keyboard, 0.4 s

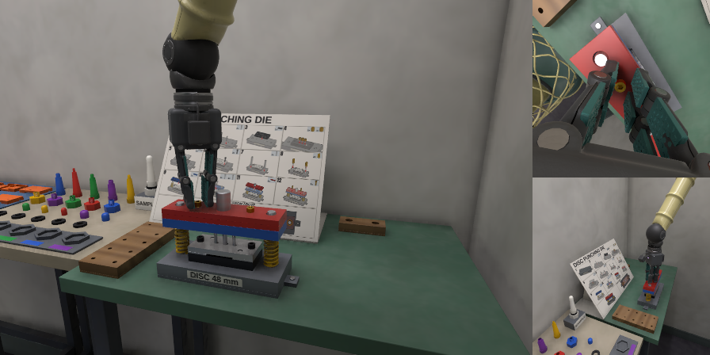R -120 170 554, -1 100 -1, 93 1 36, 19. Base. Camera 1114, 0 24 97, 100 0 0

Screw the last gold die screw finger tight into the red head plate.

> d1 r1 w1 q49 j1
